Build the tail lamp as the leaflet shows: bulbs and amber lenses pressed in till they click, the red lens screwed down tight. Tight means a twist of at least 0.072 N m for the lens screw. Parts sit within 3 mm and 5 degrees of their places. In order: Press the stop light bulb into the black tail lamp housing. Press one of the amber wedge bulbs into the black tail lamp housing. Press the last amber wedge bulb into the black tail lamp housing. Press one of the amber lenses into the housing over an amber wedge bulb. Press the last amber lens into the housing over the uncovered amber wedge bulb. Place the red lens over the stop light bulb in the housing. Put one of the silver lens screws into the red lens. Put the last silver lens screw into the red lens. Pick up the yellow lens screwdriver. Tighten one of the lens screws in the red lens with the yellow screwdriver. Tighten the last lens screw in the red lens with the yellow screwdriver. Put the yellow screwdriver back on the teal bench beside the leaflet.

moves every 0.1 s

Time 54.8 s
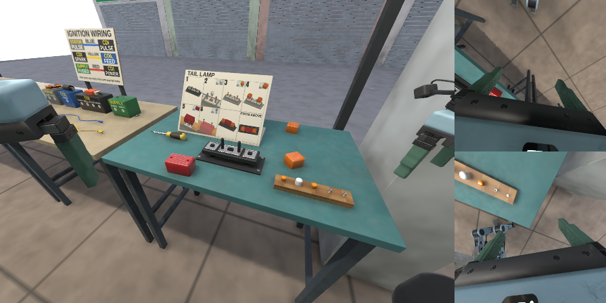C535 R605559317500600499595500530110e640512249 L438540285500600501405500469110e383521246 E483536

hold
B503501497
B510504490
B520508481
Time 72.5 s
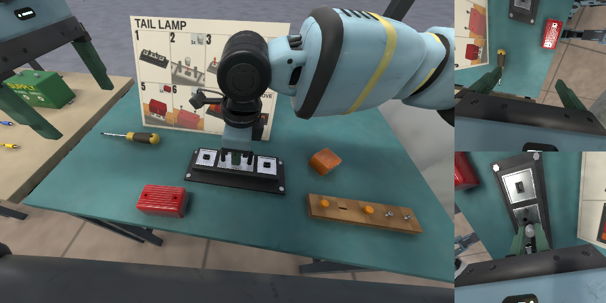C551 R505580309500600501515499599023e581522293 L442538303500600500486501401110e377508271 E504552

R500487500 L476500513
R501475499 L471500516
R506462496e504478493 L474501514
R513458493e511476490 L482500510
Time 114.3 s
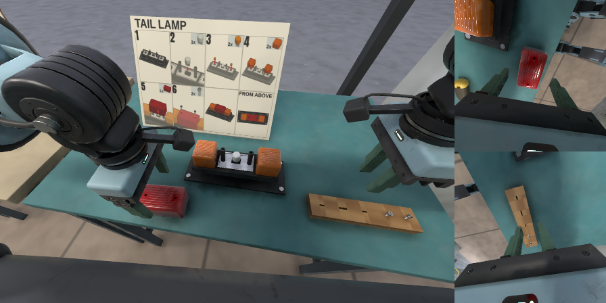C551 R568567286509600499515500599031e632517252 L463576285500600500492500400085e387517284 E504552

R546504479501500506500
R541509481501500505500
R528519487500500503500
R514528495
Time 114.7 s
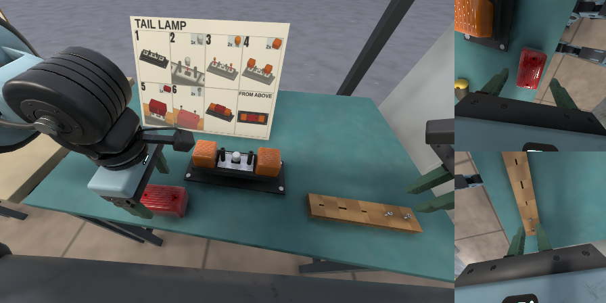C551 R585571279500600500514500599023e643529230 L463576285500600500492500400085e386517284 E504552

R504527499500500500500
R501521500
R500511500
hold
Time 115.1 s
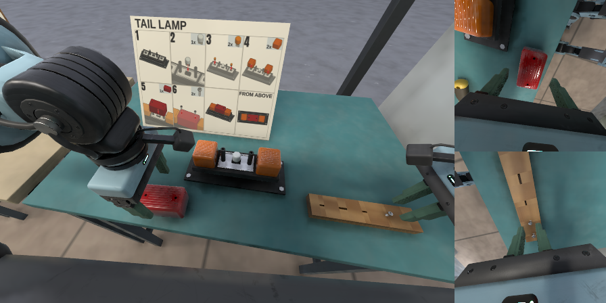C551 R586580278500600500514500599023e644532227 L463576285500600500492500400085e387517284 E504552

R500500500
hold
L500501500500499500500
L500508500
L499515499500499501500
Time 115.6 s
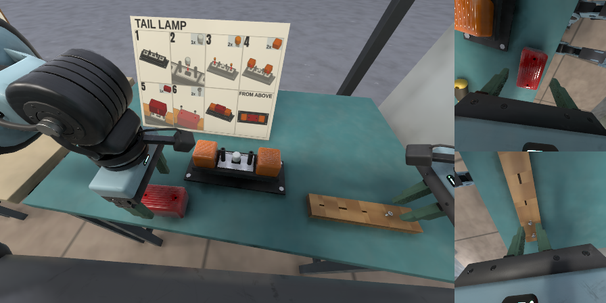C551 R586581278500600500514500599023e644532227 L463577285500600500493500400085e387517284 E504552

L499519499
L499520500500500500482e502509503
L500517500e501506502
L500513500
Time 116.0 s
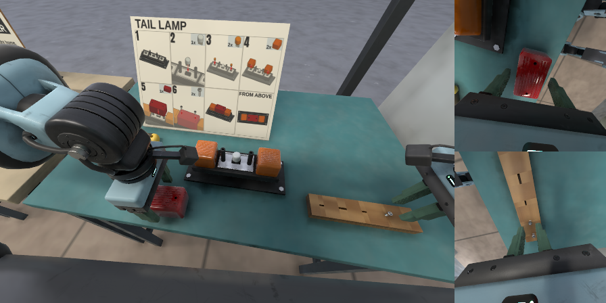C551 R586581278500600500514500599023e644532227 L463585285500600500493500400071e387521285 E504552

L500507500
hold
hold
L500500500500500500496
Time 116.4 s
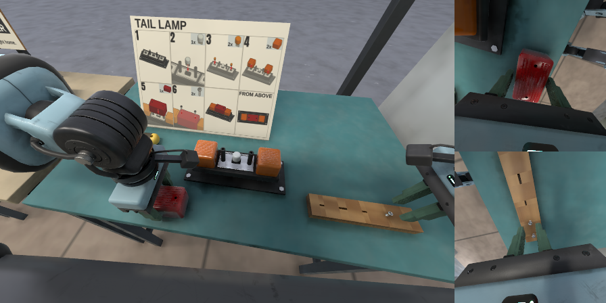C551 R586580278500600500514500599023e644532227 L463587285500600500493500400067e387522286 E504552

hold
L500500500500500500486
hold
hold
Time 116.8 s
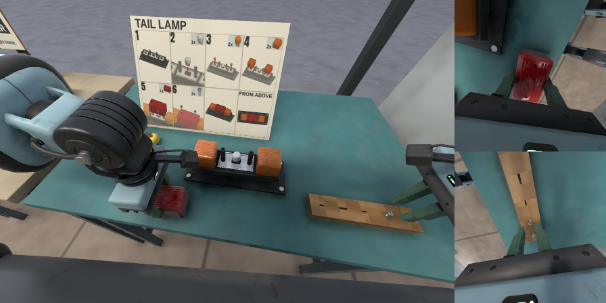C551 R586580278500600500514500599023e644532227 L463587285500600500493500400056e387522286 E504552

hold
L500500500500500500492
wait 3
L500495500
L500488500
L500479500
